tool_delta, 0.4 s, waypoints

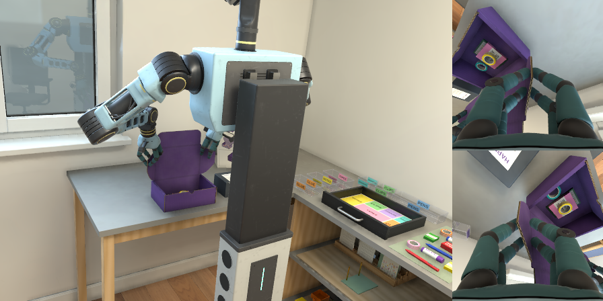R -35 580 1636, -30 95 8, -24 1 -97, 9, tips 19 -14 132, 19 11 131, -19 13 132, -19 -11 131. L -254 582 1495, 5 95 31, -98 -1 18, 0, tips 19 11 131, 19 -3 130, -19 -7 131, -19 7 130. Base. Camera 1542, 3 32 95, 100 -9 0

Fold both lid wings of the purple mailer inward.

R501526503523491560494t500507498i500501500m500497499r500500500 L501474503477491440501t500486494i500515491m500519489r500484491 B500500500
